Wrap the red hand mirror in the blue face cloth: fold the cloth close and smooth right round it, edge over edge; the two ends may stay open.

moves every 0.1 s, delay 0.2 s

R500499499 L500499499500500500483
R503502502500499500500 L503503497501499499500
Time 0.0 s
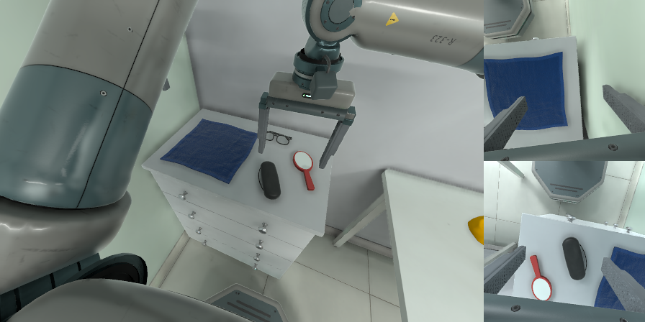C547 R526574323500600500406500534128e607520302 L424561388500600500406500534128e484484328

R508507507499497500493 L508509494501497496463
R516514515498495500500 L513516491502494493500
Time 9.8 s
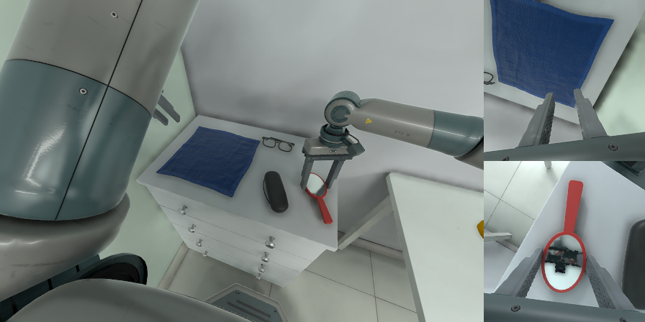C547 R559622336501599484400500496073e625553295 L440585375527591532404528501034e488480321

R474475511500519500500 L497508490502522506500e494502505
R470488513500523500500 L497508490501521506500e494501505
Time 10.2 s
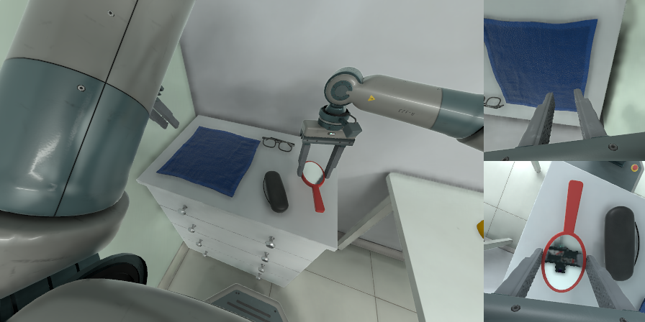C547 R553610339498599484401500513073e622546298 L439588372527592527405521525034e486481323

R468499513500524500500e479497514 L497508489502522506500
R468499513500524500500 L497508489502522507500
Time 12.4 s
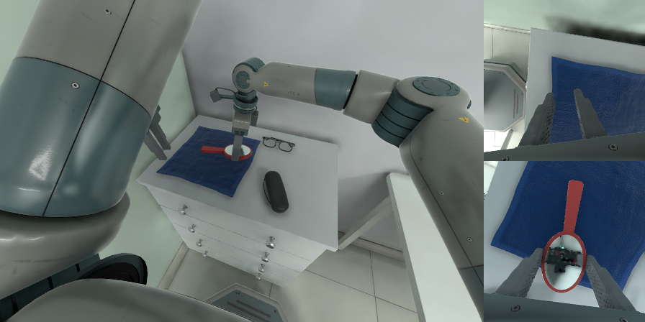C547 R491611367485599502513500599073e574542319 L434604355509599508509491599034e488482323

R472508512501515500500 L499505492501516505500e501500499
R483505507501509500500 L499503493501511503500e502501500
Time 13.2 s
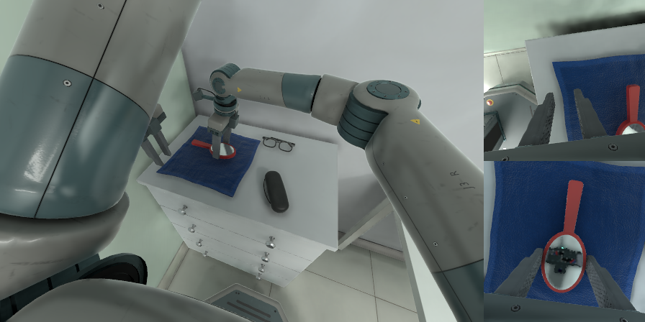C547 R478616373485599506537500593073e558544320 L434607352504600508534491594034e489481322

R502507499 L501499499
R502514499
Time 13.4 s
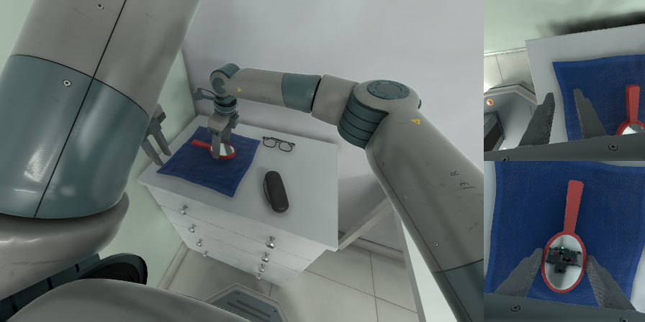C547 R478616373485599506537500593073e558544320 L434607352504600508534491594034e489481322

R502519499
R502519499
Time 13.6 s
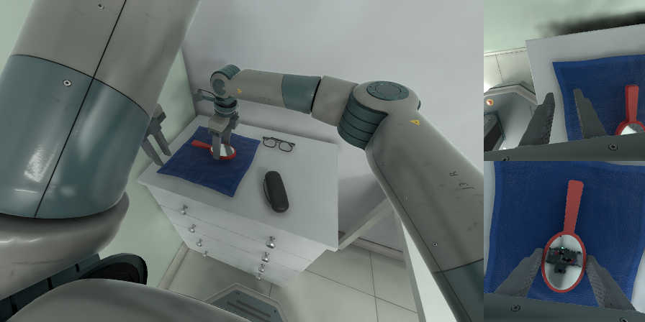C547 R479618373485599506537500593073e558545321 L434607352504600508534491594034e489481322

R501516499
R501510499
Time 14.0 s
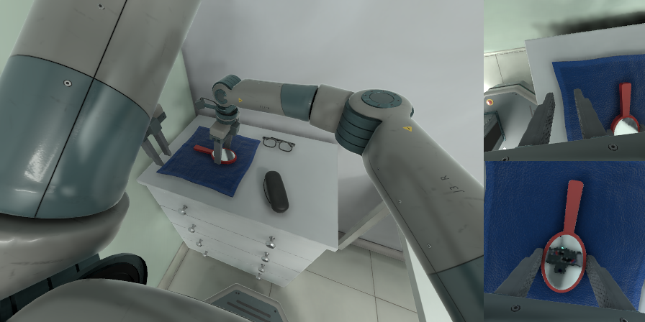C547 R479623373485599506537500593073e559548321 L434607352504600508534491594034e489481322

hold
hold
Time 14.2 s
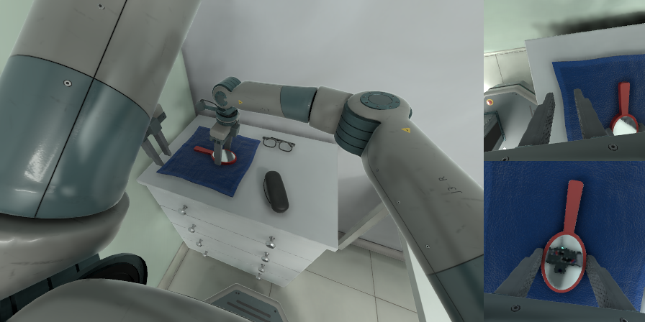C547 R479624373485599506537500593075e559549321 L434607352504600508534491594034e489481322

hold
R501498498
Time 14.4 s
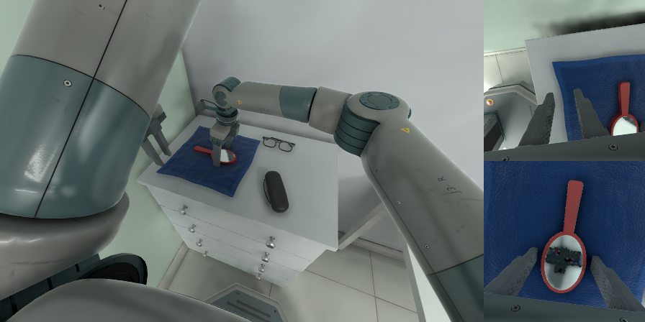C547 R479624373485599506537500593091e558549321 L434607352504600508534491594034e489481322

hold
hold
hold
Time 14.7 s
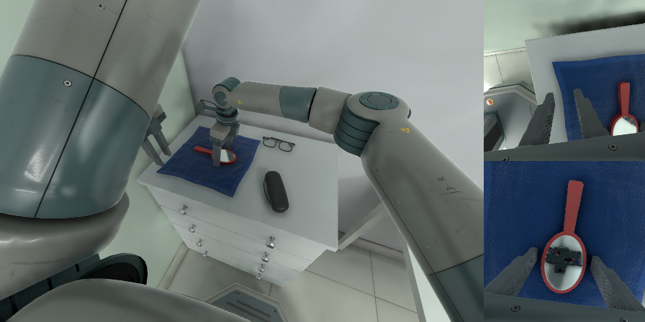C547 R479624373485599506537500593091e558549321 L434607352504600508534491594034e489481322

hold
hold
R501499499
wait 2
R501490498 L500501499
R501481496500500500491 L500504499
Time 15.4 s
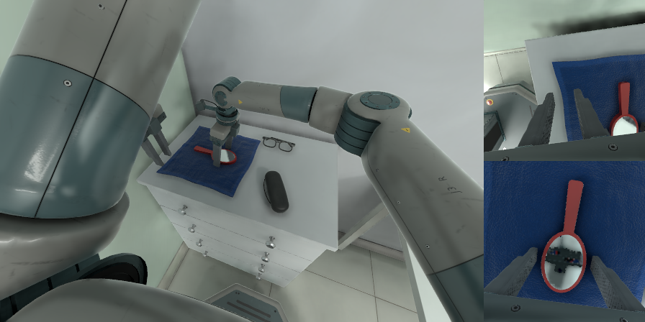C547 R479624373485599506537500593091e558549321 L434607352504600508534491594034e489481322

R502471487500500499500e505479499 L500507499
R503469475500500498478 L500510499499500501500
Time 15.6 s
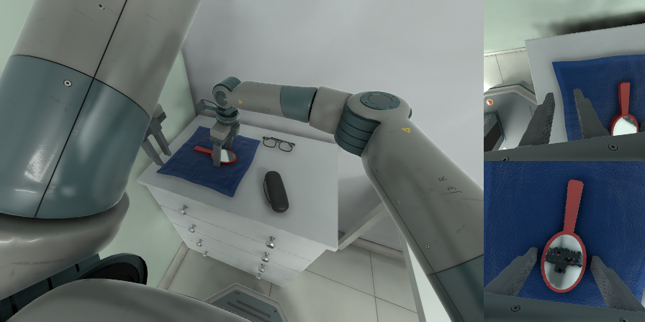C547 R479624373485599506537500593091e558549321 L434607352504600508534491594034e489481322

R504478459500500496500 L500512498
R505492446500500495485 L500515498
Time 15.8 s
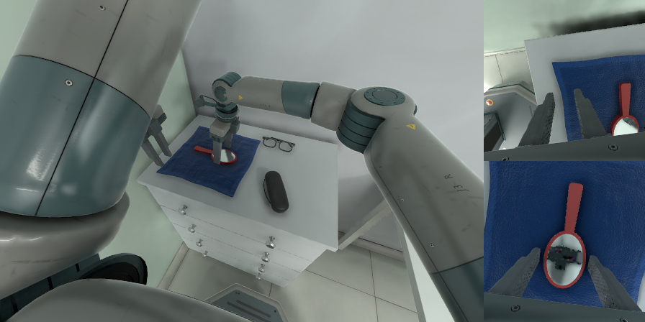C547 R479620372486599506537500593082e559546320 L434608352504600508534491594034e488482323

R506503438499500494500 L501515499499499500500
R506506437499500493487 L500515499
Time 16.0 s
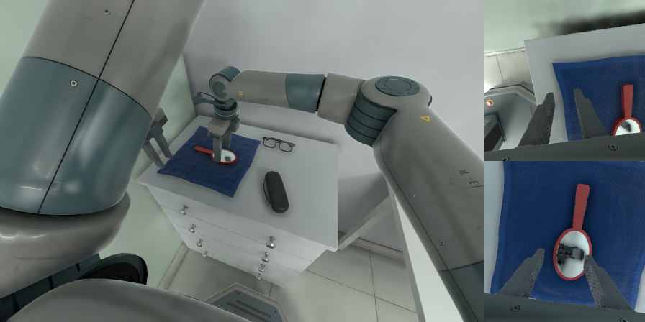C547 R480615364488599506537499593054e563540320 L434611352504600507534492594034e488485326

R506507439499500493500 L500513500
R505506444499500494495 L500511500500500501500
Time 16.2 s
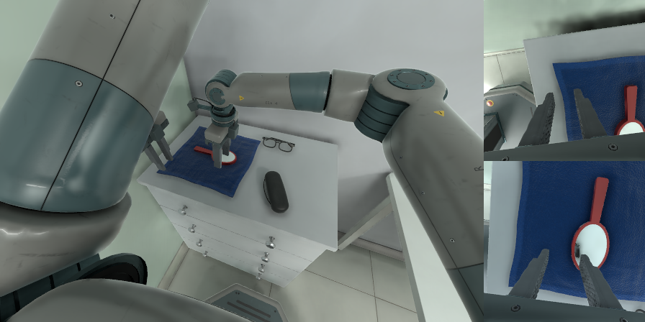C547 R480615357491599506537498593052e565539320 L433613352504600507533493594034e488486327

R505505454499500495500 L500508499
R504504467 L501505499
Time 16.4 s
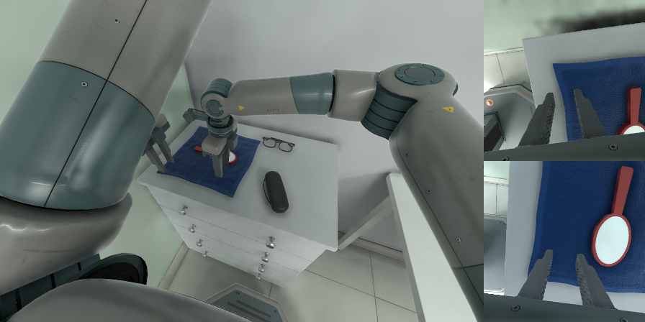C547 R481617346495600506537496593039e566537319 L433616352504600506533493594034e487487329

R502502481499500498500 L501502499500500500500
hold
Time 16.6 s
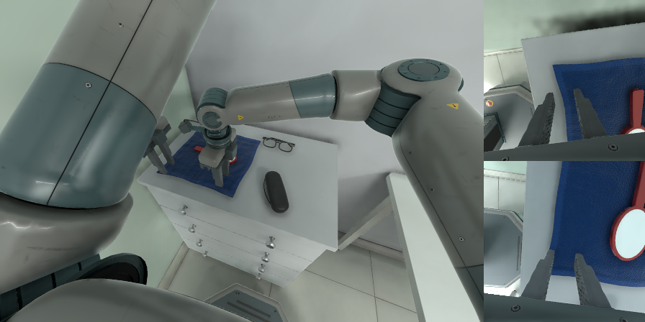C547 R482618338498600506537495593034e566535319 L433618352503600506533494594034e488489330

L500500499
hold
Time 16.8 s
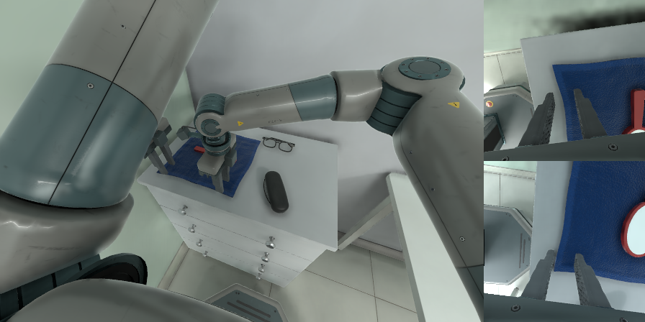C547 R483618334499600506537495593034e566535319 L433618352503600506533494594034e488489330

hold
hold
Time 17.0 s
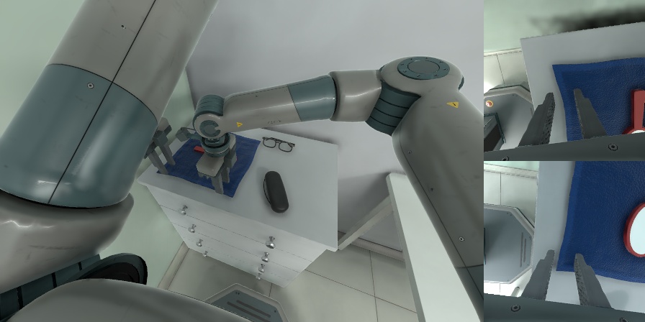C547 R483618333500600505537495593034e565535319 L433619352503600506533494594034e488490330

hold
R500504498 L500504498499500500500
R499510497 L500510498499501501500
R499516497 L500516497e497512510
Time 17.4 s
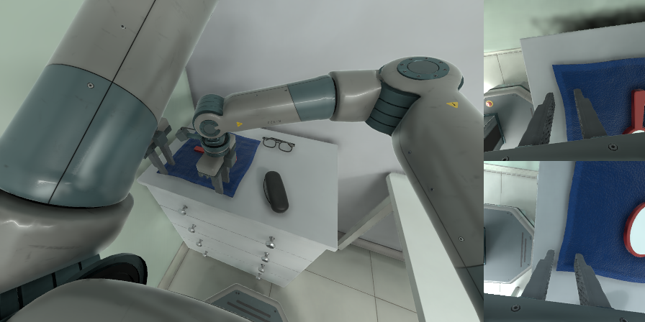C547 R482618333500600505537495593034e565535319 L433619352503600506533494594034e487490330

R499519498500501500500 L500518498499501501500
R500517498 L500516498
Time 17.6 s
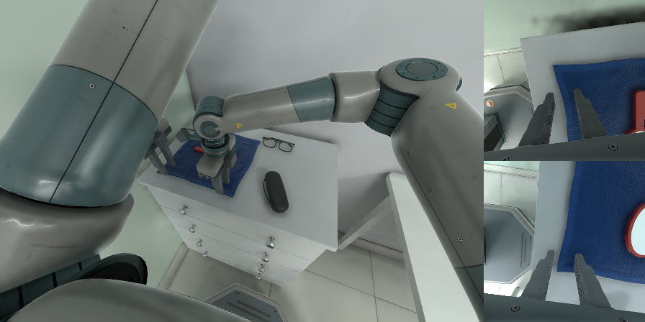C547 R482620333500600505537495593034e565536320 L433621352503600505534495594034e487492332

R500513498 L500512498
R500507499 L501507498
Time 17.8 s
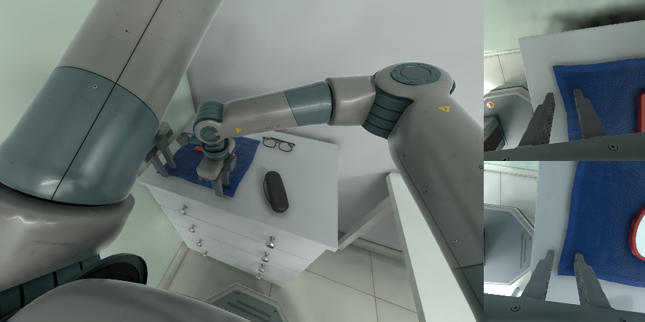C547 R482623333500600505537495593034e564537319 L433623352502600504534495594034e487492333

R500503499500500500488 L501502499500500500489
R501500501 L502500501
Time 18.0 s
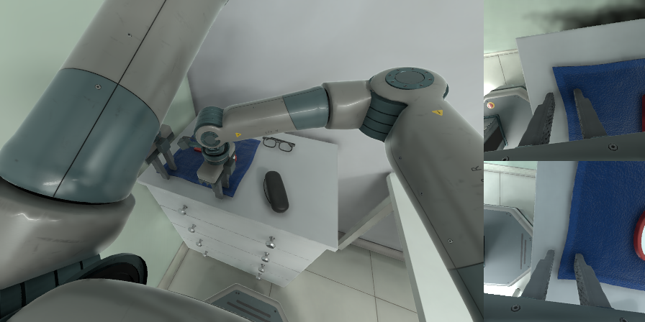C547 R482625333500600505537496593034e564539320 L433626352502600504534496594034e486494335

R502500502500500500490 L502500503500500500490
R503500505 L503500505
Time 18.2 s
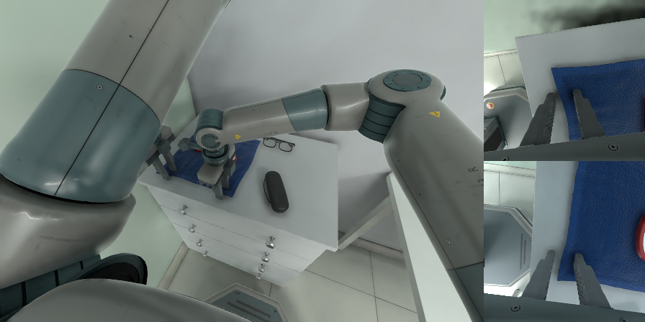C547 R482626333500600505537495593022e564540320 L433626352502600504534496594022e486495335

R504501505500500500494 L503500505500500500494
R504501506500500500494 L503500506500500500494
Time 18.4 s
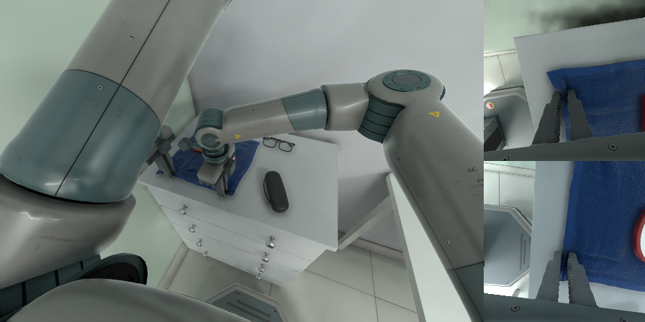C547 R482626333500600505537496593012e564540320 L434626353502600504534496594012e486495335

R504501505 L502501505
R503501504
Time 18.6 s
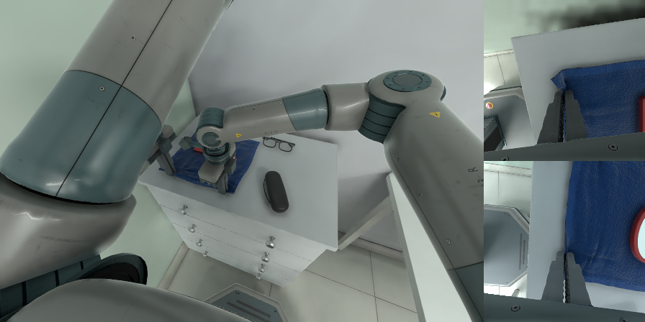C547 R483626335500600505537496593004e564540320 L434626354502600504534496594005e487496335

L501500502
hold
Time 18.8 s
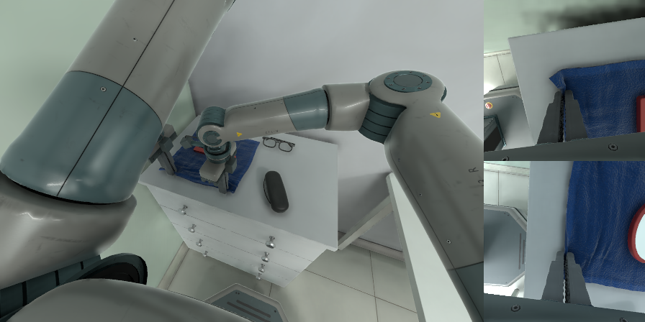C547 R483626335500600505537496593004e565540320 L434626355502600503534496594005e487496335

hold
hold
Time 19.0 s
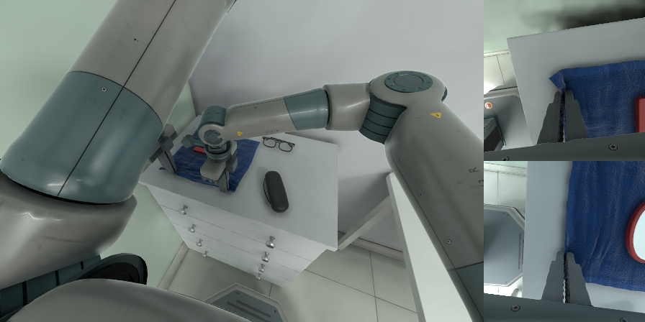C547 R483626336500600505537496593004e565540320 L434626355503600503534496594005e487496336

R501491502501500501500 L501491501501500500500
R502481506 L503480505
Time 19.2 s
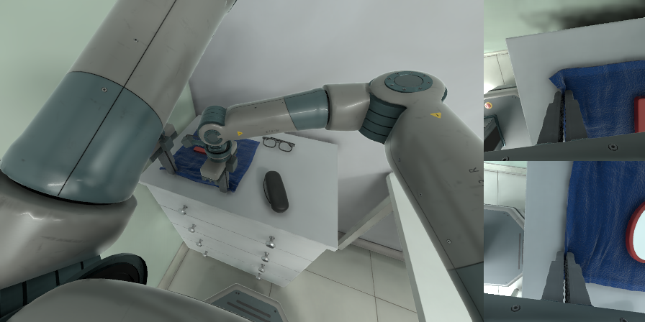C547 R483626336500600505537496593004e565540320 L435626355503600503534496594005e487496335

R505466513501500503500 L506465513502500499500
R507455520500500504500 L510454520
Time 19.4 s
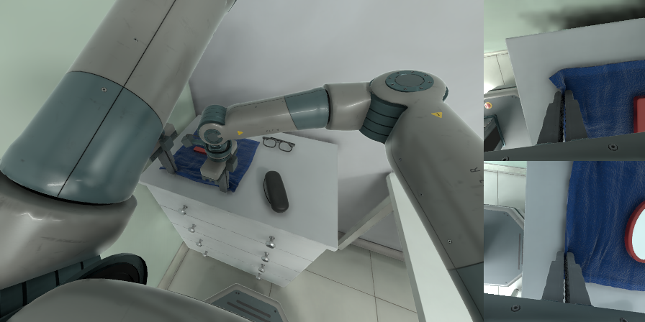C547 R483624337499600505537495593004e566539319 L435624356503600504534495594005e488495334

R511452532500500506500 L515453531502501498500e511483480
R514458542500500507500 L519458541e512492486
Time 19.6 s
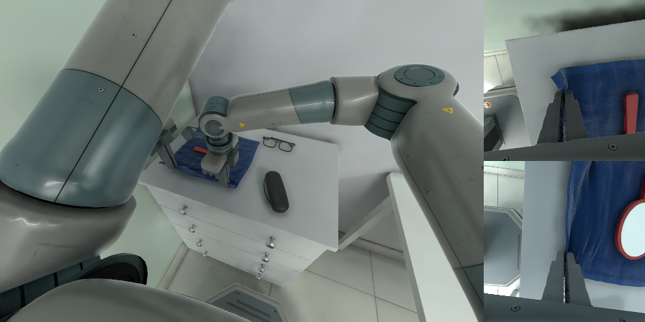C547 R484620339498600505538496593004e566537319 L436619358503600505534494594005e489493332

R518471552501500507500 L522472551500501498500
R520484557501500507500 L523485556499501499500
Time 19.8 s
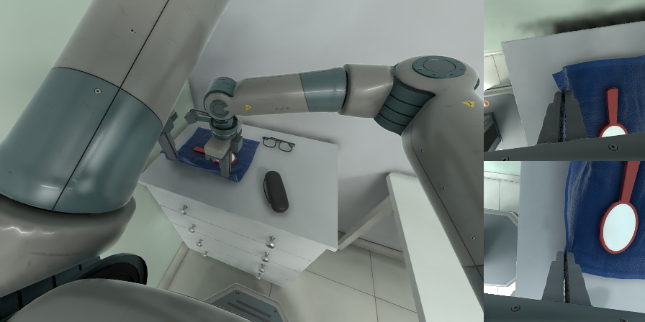C547 R485611344494600505537497593004e569534319 L438611364504600506534493594005e491490328

R521501558501500507500 L524503556498501499500
R520516554501501507500 L523517553497501500500
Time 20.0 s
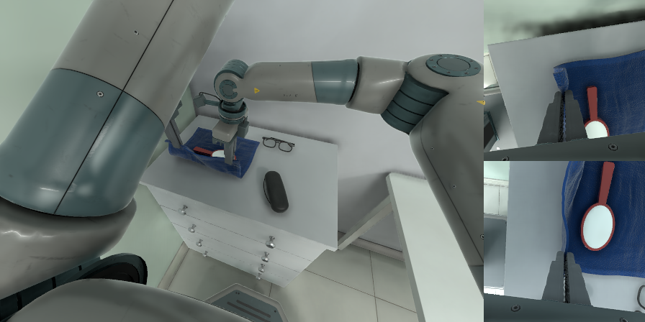C547 R488607354490599505538499593004e573533318 L442607373505600505535493594005e493489327

R517529544501501505500 L519530544497501500500
R514535533501500504500 L515536533497501501500
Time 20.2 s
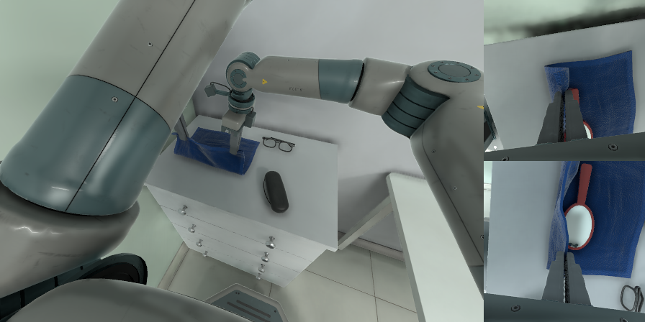C547 R492607364486599505538500593004e575536318 L446607382505600504535495593005e494493329

R509534521 L510534521
R506528512501500502532 L506527512499500500531e496524515
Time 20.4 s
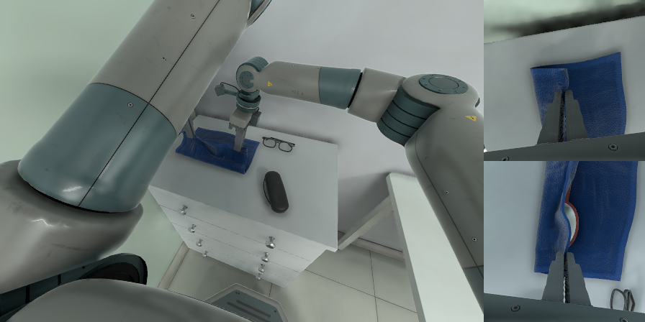C547 R495614372483598505538502592004e575543318 L449614391505600500536498593005e495503335

R503516505 L503516505e495514510
Le496507506
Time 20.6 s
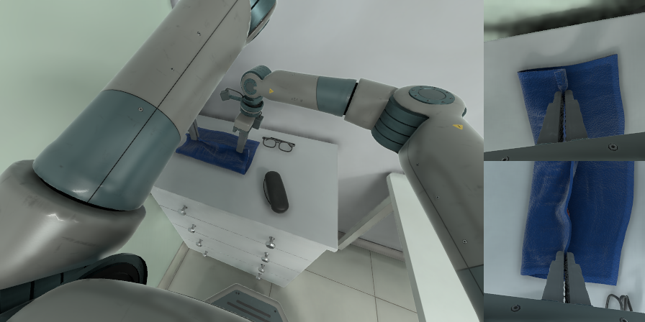C547 R496620375481598505538502593012e575547318 L450620394504600499536499593007e495508338

R501500499501500500500
hold
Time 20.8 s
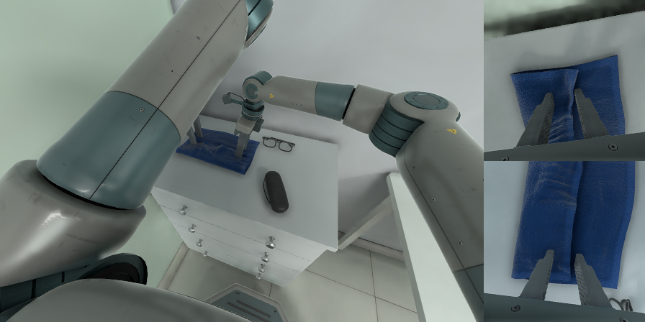C547 R497621376481598506538502592036e576548319 L451622394504600499536500593036e494508338

hold
R500499499
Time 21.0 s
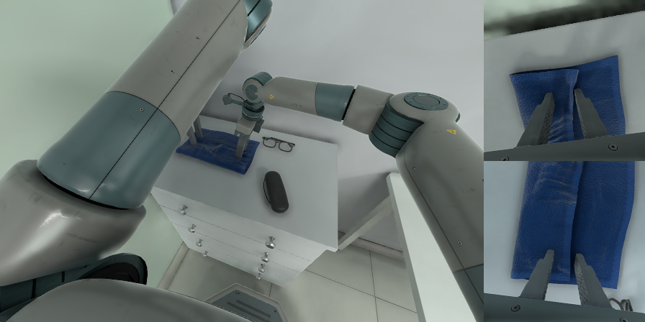C547 R497621376481598506538502593036e576549319 L451622394505600499536499593036e494509339

hold
R500499499
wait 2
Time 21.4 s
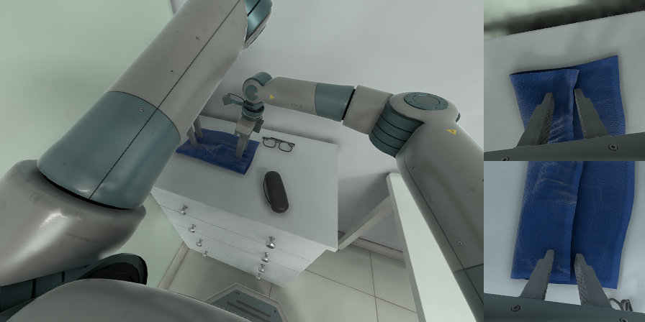C547 R497621376481598506538501593036e576548319 L451622394505600499536499593036e494509339

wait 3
L501498498
hold
hold
L501499499
R501496501 L502496501
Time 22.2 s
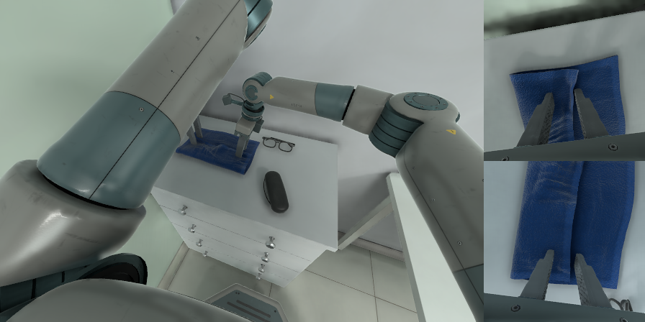C547 R497621376481598506538501593036e576549319 L451622394505600499536499593036e494509339

R503488505500500501500 L504488506
R507482515501500502500 L507482515499501500500
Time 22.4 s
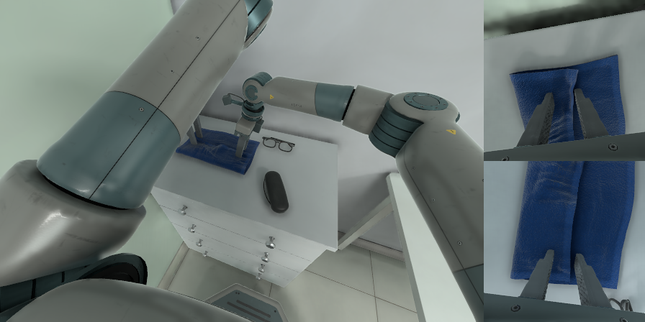C547 R497621376481598506538501593036e576549319 L451622394505600499536499593036e494509339

R514480530501500503500 L513481530
R520486544501500504500 L518487543498501501500
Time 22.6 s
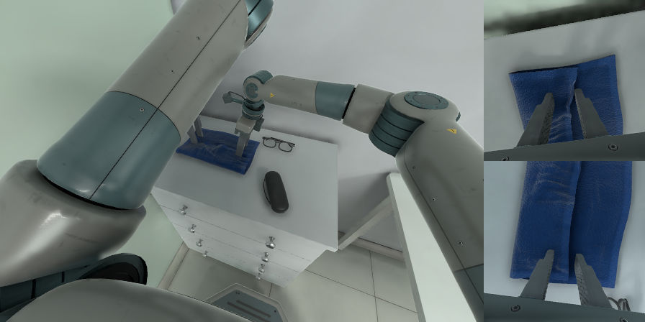C547 R497620377481598506538502593036e576548319 L451620396505600499536499593036e494509339

R522497552500500504500 L522497552498500501500
R521505551 L521505550498500500500
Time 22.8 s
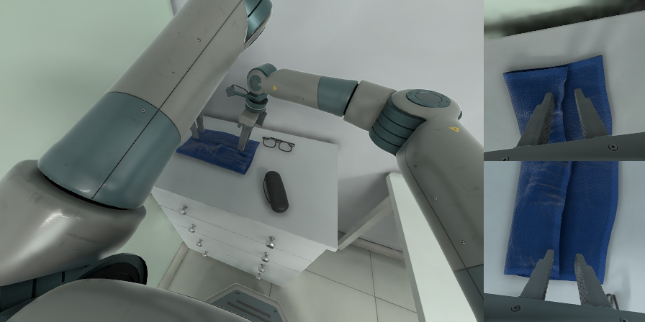C547 R500616385478597507538502593036e574547319 L454616403505600498537500593036e493511341

R517508540500500502500 L518508540499500500500
R512505527 L512505527
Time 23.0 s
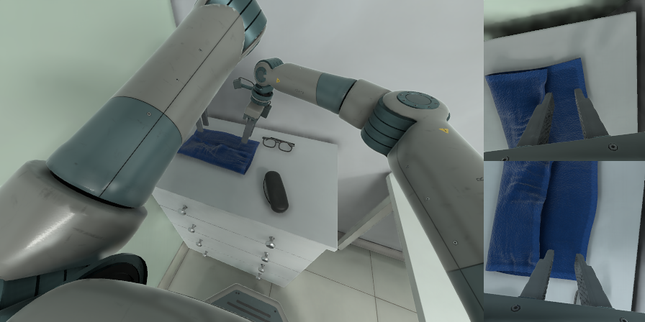C547 R504617394476597506538504593036e569550320 L458617412504600496537503593036e491517344

R506501513 L507501513
hold
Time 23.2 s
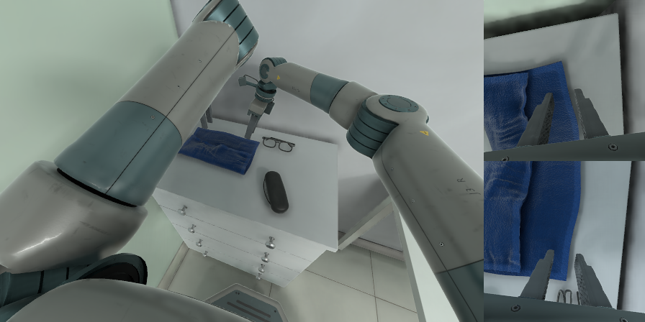C547 R506618399475597506538504593036e566550319 L460618417504600495537503593036e490519345

R502499499
hold
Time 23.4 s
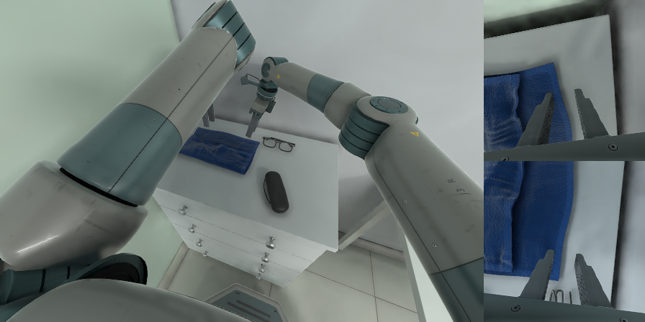C547 R507618401475597506537504593036e562551320 L461619419504600495537503593036e489522347

hold
hold
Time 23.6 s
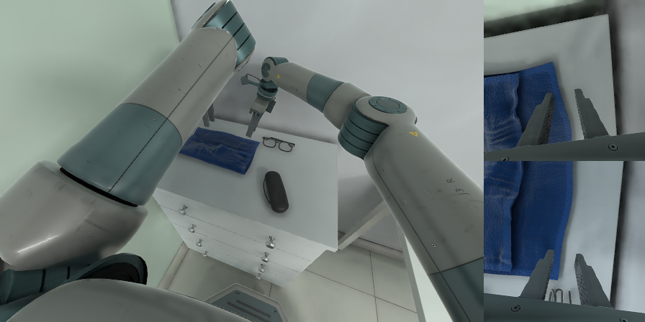C547 R507618401475597506537504593036e562551320 L461619419504600496537503593036e489522347

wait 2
R500498497
hold
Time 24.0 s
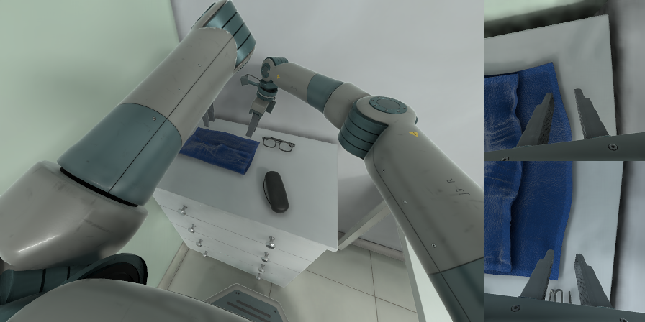C547 R507618401475597506538504593036e562551320 L461619419504600496537502593036e489522347

hold
hold
R501502496 L500502497
